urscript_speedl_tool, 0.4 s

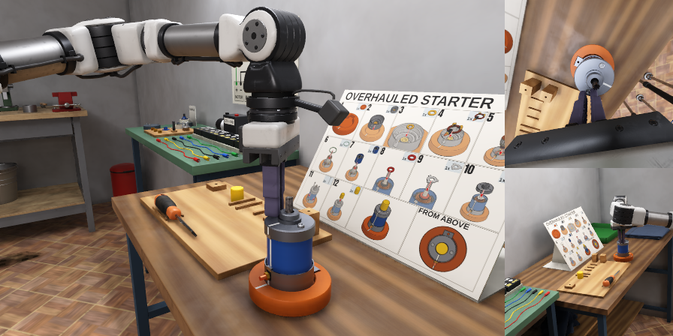R 28 176 463, 1 100 0, -35 0 -94, 8. Camera 298, 0 25 97, 100 2 0

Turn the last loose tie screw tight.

speedl(in_tool([0.002, -0.007, 0.000, -0.01, 0.00, 1.06]), a=5)
rq_move(255)
